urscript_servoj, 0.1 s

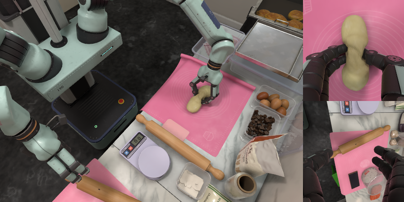R joints -17 11 -31 115 -20 38 -9, 565 -355 237, 33 5 -94, 93 -15 32, 100, tips 0 -62 176, 15 60 178, -15 60 178. L joints -2 59 -23 71 10 61 -44, 724 238 25, 5 -35 -94, -100 1 -6, 26, tips 0 26 174, 15 -22 177, -15 -24 176. Torso joints 414. Camera 871 -312 852, -34 39 -85, 78 62 -2
servoj([-0.2989, 0.2002, -0.5391, 2.0115, -0.3511, 0.6560, -0.1656]) # right
rq_move(87) # right
set_thumb([0.000, -0.062, 0.176]) # right
set_index([0.015, 0.060, 0.178]) # right
set_middle([-0.015, 0.060, 0.178]) # right
servoj([-0.0407, 1.0216, -0.4031, 1.2450, 0.1684, 1.0648, -0.7655]) # left
rq_move(211) # left
set_thumb([0.000, 0.026, 0.174]) # left
set_index([0.015, -0.022, 0.177]) # left
set_middle([-0.015, -0.024, 0.176]) # left
set_torso([0.414])

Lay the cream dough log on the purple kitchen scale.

servoj([-0.2991, 0.1996, -0.5392, 2.0124, -0.3510, 0.6543, -0.1650]) # right
set_thumb([0.000, -0.062, 0.177]) # right
set_index([0.015, 0.061, 0.178]) # right
set_middle([-0.015, 0.061, 0.178]) # right
servoj([-0.0406, 1.0231, -0.4038, 1.2431, 0.1666, 1.0692, -0.7649]) # left
rq_move(242) # left
set_thumb([0.000, 0.010, 0.169]) # left
set_index([0.015, -0.006, 0.172]) # left
set_middle([-0.015, -0.009, 0.172]) # left
